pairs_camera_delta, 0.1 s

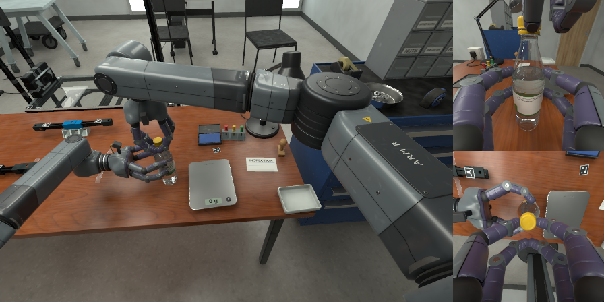R -221 -20 685, 0 69 72, 98 -14 14, 24, tips 23 -22 175, 22 21 176, -22 6 174, -22 -6 174. L -226 34 774, 99 -3 14, 12 72 -69, 49, tips 23 34 175, 22 -34 175, -22 -35 175, -22 36 175. Camera 696, 0 -69 -72

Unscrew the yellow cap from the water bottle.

R: position x=+4 y=-1 z=+0 rotation rx=+0.0 ry=-6.2 rz=-6.5 grip=-15 thumb thumb_x=+0 thumb_y=+30 thumb_z=-15 index index_x=+0 index_y=-43 index_z=-24 middle middle_x=+0 middle_y=-39 middle_z=-26 ring ring_x=+0 ring_y=+37 ring_z=-26 | L: position x=-1 y=+3 z=+2 rotation rx=-0.1 ry=+0.0 rz=+0.2 grip=-14 thumb thumb_x=+0 thumb_y=-30 thumb_z=-11 index index_x=+0 index_y=+42 index_z=-17 middle middle_x=+0 middle_y=+43 middle_z=-18 ring ring_x=+0 ring_y=-44 ring_z=-17
